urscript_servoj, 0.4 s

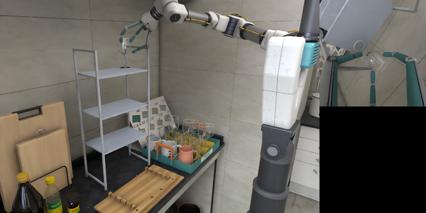R joints 106 30 -88 101 60 -76 68, 756 -29 681, 76 10 -65, 64 9 76, 74, tips 0 -44 199, 37 22 199, -38 22 199. Torso joints 548. Base. Camera -143 823 746, 60 -74 -31, -77 -63 1
servoj([1.8463, 0.5150, -1.5376, 1.7708, 1.0411, -1.3270, 1.1920])
rq_move(147)
set_thumb([0.000, -0.044, 0.199])
set_index([0.037, 0.022, 0.199])
set_middle([-0.038, 0.022, 0.199])
set_torso([0.548])
set_base([0.000, 0.000, 0.0000])

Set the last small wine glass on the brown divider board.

servoj([1.8189, 0.4845, -1.5468, 1.6907, 1.0159, -1.2829, 1.1575])
set_index([0.037, 0.021, 0.199])
set_middle([-0.037, 0.022, 0.199])
set_base([0.000, 0.000, 0.0002])
